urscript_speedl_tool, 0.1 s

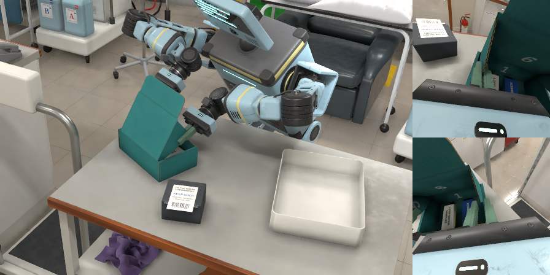R -151 957 1689, -65 53 -54, -64 0 77, 16. L -42 993 1492, -66 39 -64, -72 -7 70, 2. Base. Camera 1114, 3 55 84, 100 -5 0

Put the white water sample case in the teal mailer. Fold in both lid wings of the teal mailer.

speedl(in_tool([0.122, 0.094, -0.087, 0.48, -0.82, -0.94]), a=5) # right
rq_move(204) # right
speedl(in_tool([0.000, 0.000, 0.000, 0.00, 0.00, 0.00]), a=5) # left
rq_move(254) # left
set_base([0.000, 0.000, 0.00])
